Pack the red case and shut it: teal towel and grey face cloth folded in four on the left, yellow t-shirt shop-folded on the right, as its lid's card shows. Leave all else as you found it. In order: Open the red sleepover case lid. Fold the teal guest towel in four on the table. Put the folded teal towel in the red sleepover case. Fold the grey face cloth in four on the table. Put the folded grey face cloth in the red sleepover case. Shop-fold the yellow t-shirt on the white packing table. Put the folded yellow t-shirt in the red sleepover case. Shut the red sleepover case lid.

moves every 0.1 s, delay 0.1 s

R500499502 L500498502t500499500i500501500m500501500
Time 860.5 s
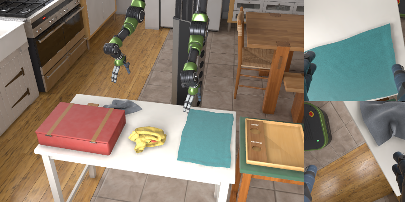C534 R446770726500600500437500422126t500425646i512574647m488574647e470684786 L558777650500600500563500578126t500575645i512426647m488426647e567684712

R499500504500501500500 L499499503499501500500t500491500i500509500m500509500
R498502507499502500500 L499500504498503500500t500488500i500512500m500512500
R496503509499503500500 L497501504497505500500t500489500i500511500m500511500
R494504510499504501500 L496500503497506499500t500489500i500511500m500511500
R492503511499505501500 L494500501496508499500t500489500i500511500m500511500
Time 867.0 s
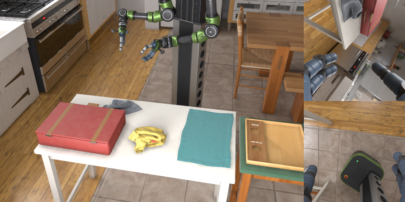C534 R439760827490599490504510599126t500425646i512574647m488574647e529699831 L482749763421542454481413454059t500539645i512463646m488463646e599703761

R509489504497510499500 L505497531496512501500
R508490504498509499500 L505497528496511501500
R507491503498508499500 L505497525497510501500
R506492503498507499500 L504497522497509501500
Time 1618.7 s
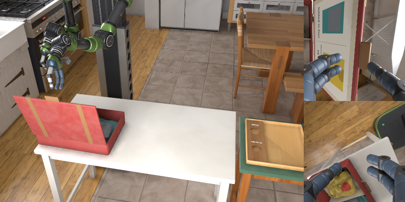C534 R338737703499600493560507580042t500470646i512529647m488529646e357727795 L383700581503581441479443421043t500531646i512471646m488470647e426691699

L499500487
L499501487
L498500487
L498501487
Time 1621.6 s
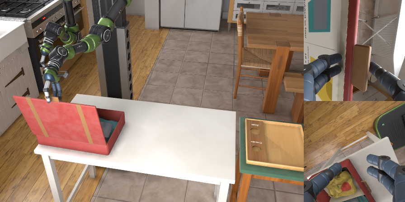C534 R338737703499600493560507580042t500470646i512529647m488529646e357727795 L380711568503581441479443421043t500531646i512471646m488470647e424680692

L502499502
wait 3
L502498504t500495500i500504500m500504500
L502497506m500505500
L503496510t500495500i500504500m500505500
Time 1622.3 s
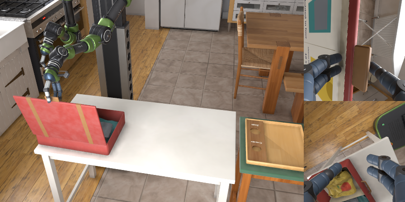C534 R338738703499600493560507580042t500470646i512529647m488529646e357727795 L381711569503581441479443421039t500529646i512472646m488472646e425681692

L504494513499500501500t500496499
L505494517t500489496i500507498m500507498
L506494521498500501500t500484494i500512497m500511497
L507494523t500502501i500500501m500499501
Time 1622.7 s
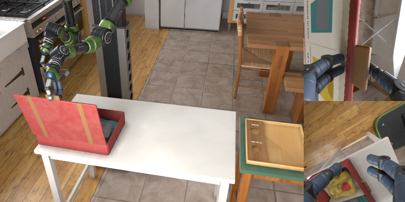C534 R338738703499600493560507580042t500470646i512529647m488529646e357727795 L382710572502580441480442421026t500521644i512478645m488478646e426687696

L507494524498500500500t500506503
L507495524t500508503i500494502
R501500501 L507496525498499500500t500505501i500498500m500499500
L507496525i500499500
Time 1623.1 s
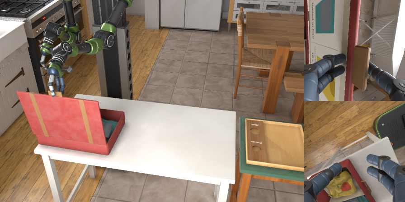C534 R338737703499600493560507580042t500470646i512529647m488529646e357727795 L383709578502580439480441422032t500525646i512477647m488476647e428693700

L507497525t500501500
L507497525499500500500
L507498525499500500500t500499500
L507499525498500500500t500498500
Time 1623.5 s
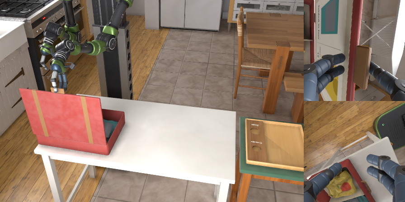C534 R338738703499600493560507580042t500470646i512529647m488529646e357727795 L385708585502579438480440423035t500528646i512476647m488476647e429699705

L507500525
L507501525t500498499
L507501525499500500500t500498499
L507500524t500498499
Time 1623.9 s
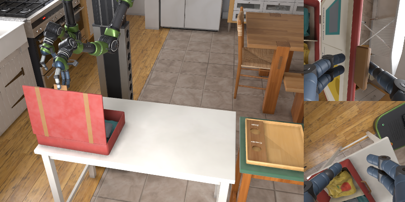C534 R338738703499600493560507580042t500470646i512529647m488529646e357727795 L387708593502578437480439424034t500527646i512476647m488476647e432705711

L507501524499499500500
L507502524499499500500
L507503524498499500500
L507504525
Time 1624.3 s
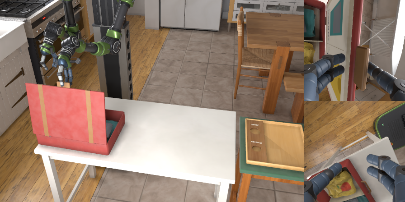C534 R338738703499600493560507580042t500470646i512529647m488529646e357727795 L389709601502577436481438424032t500525645i512476647m488476647e434710718

L507504524
L507504524499500500500
L507505524499500500500
L507505524
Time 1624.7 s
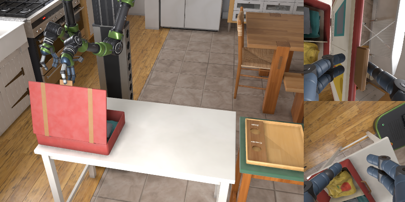C534 R338738703499600493560507580042t500470646i512529647m488529646e357727795 L391710607503576435481437425032t500525645i512476647m488476647e436713722

L507506524498500500500
L507507523
L506507522
L505507521
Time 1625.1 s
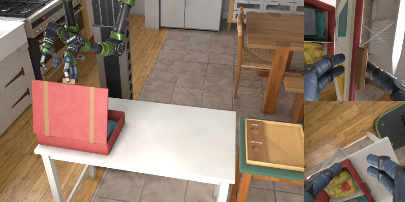C534 R338738703499600493560507580042t500470646i512529647m488529646e357727795 L393712614503575434481435426032t500525645i512476647m488476647e440718730

L505506518499500500500
L504505514
L504504511
hold
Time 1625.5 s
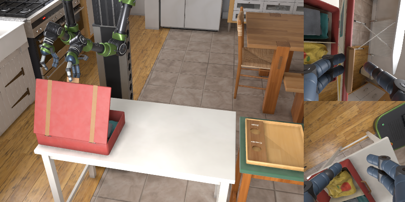C534 R338738703499600493560507580042t500470646i512529647m488529646e357727795 L394714620502574433481435427032t500525645i512476647m488475647e442720734

hold
hold
hold
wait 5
L501501502
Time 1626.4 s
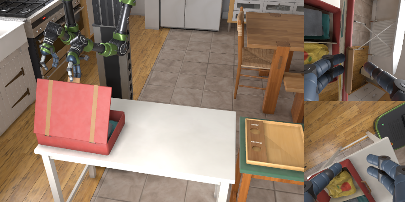C534 R338738703499600493560507580042t500470646i512529647m488529646e357727795 L394715621503574433481435427032t500525645i512476647m488475647e443720735

L501502505
L502505508499499501500m500501500
L503507512
L504509515
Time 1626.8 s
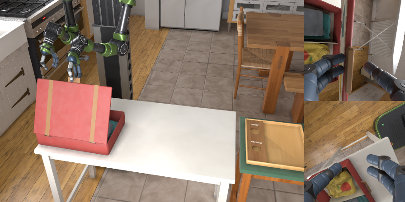C534 R338738703499600493560507580042t500470646i512529647m488529646e357727795 L395716622503574433481434427032t500525645i512476647m488476647e443721735

L504511518499500500500
L504514520499500500500
L505514520498500500500
L506515520
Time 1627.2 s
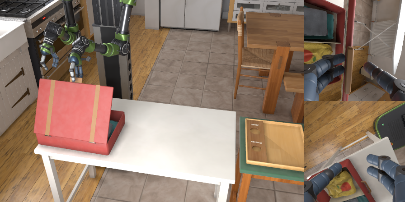C534 R338738703499600493560507580042t500470646i512529647m488529646e357727795 L396719627503573432482434428032t500525645i512476647m488476647e446723740

L506516520
L505516520498500500500
L505517519
L505517519
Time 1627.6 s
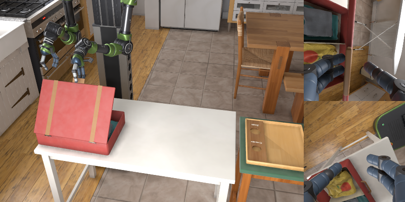C534 R338738703499600493560507580042t500470646i512529647m488529646e357727795 L397724633502572431482432429032t500525645i512476647m488476647e450725746

L505518518499499500500
L505518518499499500500
L505518517
L505519517498500501500
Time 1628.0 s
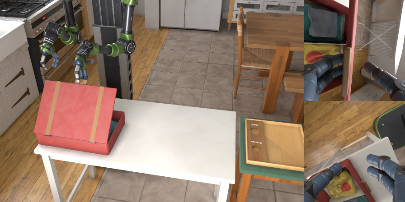C534 R338738703499600493560507580042t500470646i512529647m488529646e357727795 L398729638503571430482431429032t500525645i512476647m488476647e454726752

L505519516
L505520516m500501499
L504520516499500500500
L504521516499500500500i500501500
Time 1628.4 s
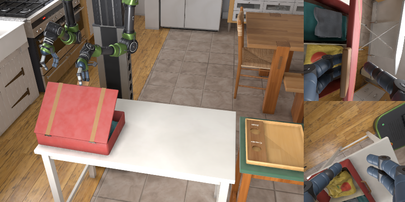C534 R338738703499600493560507580042t500470646i512529647m488529646e357727795 L400735643502570429483430430032t500525645i512476647m488476646e458727757

L504521515498500500500m500501500
L504521514
L504521514
L504521514499499500500
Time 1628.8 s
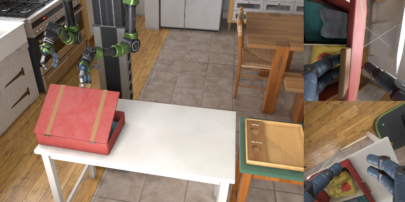C534 R338738703499600493560507580042t500470646i512529647m488529646e357727795 L401742647503569428483429432032t500525645i512476647m488476646e461727761

L504522513
L504522513498500500500
L504522512
L503522512498500500500
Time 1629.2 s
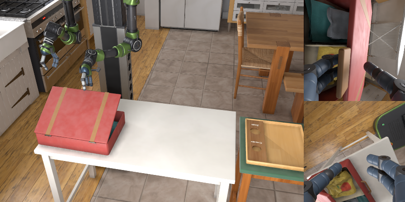C534 R338738703499600493560507580042t500470646i512529647m488529646e357727795 L402749651503568427483428432032t500525645i512476647m488476646e464727764

L503523512
L503523512i500502499
L503523511498500501500
L503522511m500500501
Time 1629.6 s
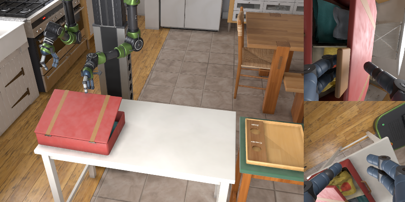C534 R338738703499600493560507580042t500470646i512529647m488529646e357727795 L403756654503567426483427433032t500525645i512476647m488476646e467727766

L503523510
L503523510498500500500i500501500
L503524509m500500499
L502524509498500500500m500500499
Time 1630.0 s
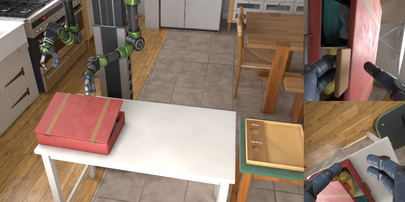C534 R338738703499600493560507580042t500470646i512529647m488529646e357727795 L404763657503566425484426435032t500525645i512476646m488476647e468727767

L502523508
L502521507i500502500
L502518506499499500500
L501514505
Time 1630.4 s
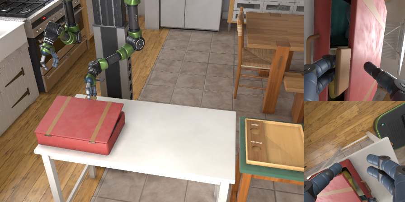C534 R338738703499600493560507580042t500470646i512529647m488529646e357727795 L404770659502565424484425436032t500525645i512476647m488476646e469727768

L501510504
L500506503
Li500502499
hold
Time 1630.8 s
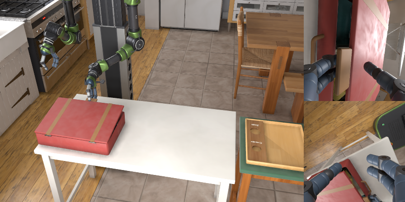C534 R338738703499600493560507580042t500470646i512529647m488529646e357727795 L404773660503564423484425436032t500525645i512476647m488476646e469727767

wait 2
L501500501
hold
L501501501
L501502501499500500500
L501504502
L501505502
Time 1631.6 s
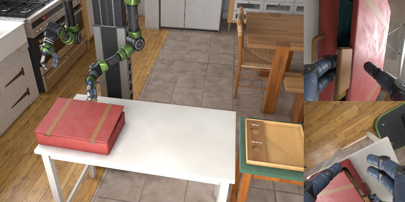C534 R338738703499600493560507580042t500470646i512529647m488529646e357727795 L404774660503564423484425436031t500525645i512476647m488476646e469727767

L501505502499501500500
L500506502
L501506502i500501499
L501506502
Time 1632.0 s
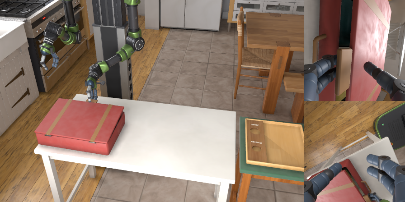C534 R338738703499600493560507580042t500470646i512529647m488529646e357727795 L404776660503563423484424437031t500525645i512476647m488476646e468727767

L501506502
L501506503i500501500
L501506503
L501507503499500500500i500501500
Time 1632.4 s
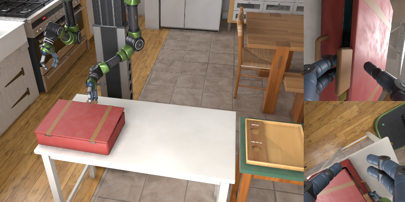C534 R338738703499600493560507580042t500470646i512529647m488529646e357727795 L405778660502563423484424437032t500525645i512476646m488476646e468727767

L501507502
L501506502
L501506502
L501506503
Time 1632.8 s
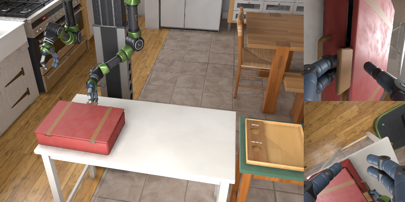C534 R338738703499600493560507580042t500470646i512529647m488529646e357727795 L405780661502563422484423438032t500525645i512476647m488476646e468727767

L501506503
L501506503
L501506503
L501505503
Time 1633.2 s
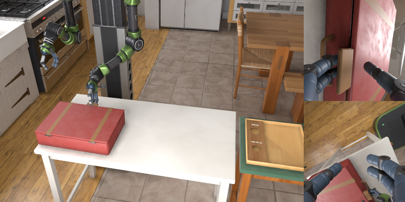C534 R338738703499600493560507580042t500470646i512529647m488529646e357727795 L405782661502563422484423438032t500525645i512476647m488476646e468727766

L500504503
L500503502
Li500499500
hold
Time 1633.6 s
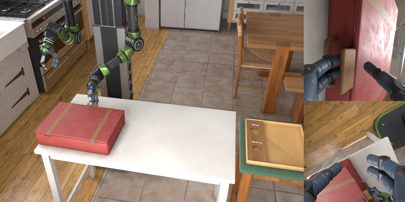C534 R338738703499600493560507580042t500470646i512529647m488529646e357727795 L405784662502562422484423438031t500525645i512477646m488476646e467727766

hold
hold
L501500503
L502500506
L503500511
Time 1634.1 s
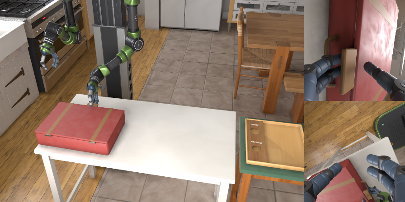C534 R338738703499600493560507580042t500470646i512529647m488529646e357727795 L405784662502563422484423438032t500525645i512476646m488476646e468727766

L504499514
L505499516
L505499517
L505499518
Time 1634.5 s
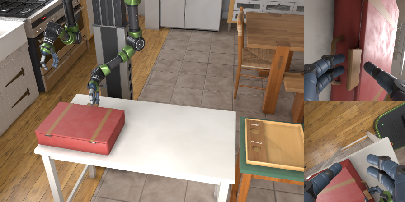C534 R338738703499600493560507580042t500470646i512529647m488529646e357727795 L406784666502563422484423438032t500525645i512476646m488476646e470727768

L505499518
L505496517
L505495517
L506493516
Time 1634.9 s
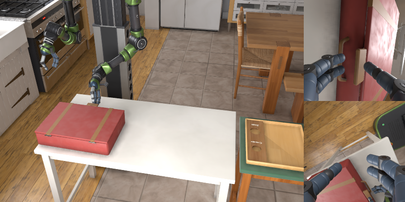C534 R338738703499600493560507580042t500470646i512529647m488529646e357727795 L407784671502563422484423438032t500525645i512476646m488476646e473727770

L506491515
L505491513
L504492510
L503495506
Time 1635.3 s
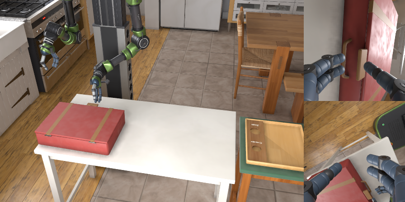C534 R338738703499600493560507580042t500470646i512529647m488529646e357727795 L409781675502563422484423438032t500525645i512476646m488476646e478726772

hold
hold
hold
Rt500496500i500504500m500504500 L501497503t500505500i500495500m500495500
R500499502t500487500i500513500m500513500 L502495505t500514500i500487500m500487500
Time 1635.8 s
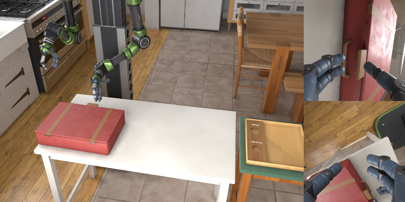C534 R338738703499600493560507580043t500470646i512529647m488529646e357727795 L409781676502563422484423438032t500525645i512476646m488476646e479726772

R501499503t500480500i500520500m500520500 L504491509t500521500i500480500m500479500
Rt500481500i500519500m500520500 L505487512t500524500i500476500m500476500
R501499503i500513500m500513500 L507483514
R501499503 L508481516
